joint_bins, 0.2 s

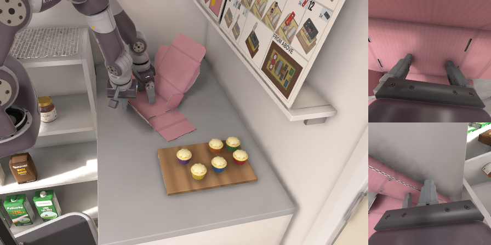R joints -21 30 40 92 79 16 -117, 419 13 50, 12 33 -93, -88 47 5, 0. L joints -13 52 26 69 -3 27 15, 539 87 16, 11 0 -99, 0 100 0, 87. Torso joints 806. Base. Camera 136 -839 683, 42 66 -63, 86 -51 4

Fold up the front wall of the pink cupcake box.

128 139 105 136 91 128 136 0 128 128 128 128 128 128 128 237 128 128 128 128
